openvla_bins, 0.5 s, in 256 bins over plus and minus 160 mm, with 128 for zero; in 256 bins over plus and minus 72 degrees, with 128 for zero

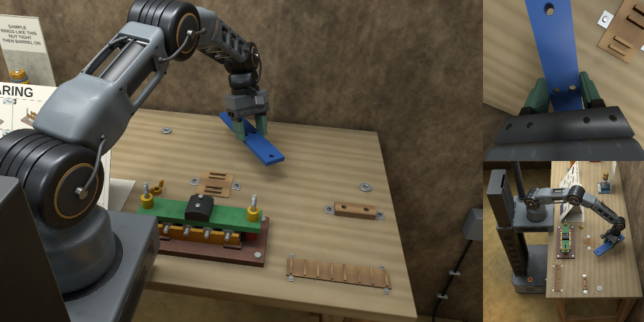R 24 -73 1091, 13 94 33, -88 27 -40, 52. Base. Camera 1522, 3 -80 -60

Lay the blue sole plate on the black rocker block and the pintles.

115 135 101 127 156 149 115 128 128 128
